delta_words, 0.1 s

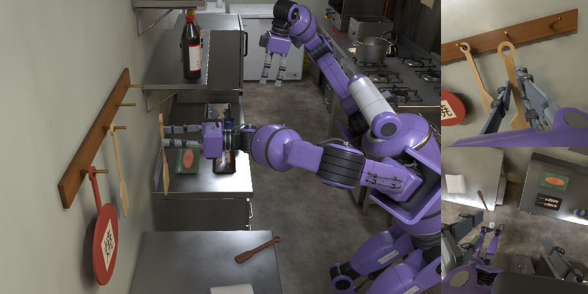R 171 551 1419, -20 98 -1, -1 1 100, 128. L -162 608 1058, -100 0 0, 0 1 100, 17. Camera 1132, 0 51 86, 100 1 0

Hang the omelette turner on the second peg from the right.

R right 0 L left 6 up 6 away 1 close 17
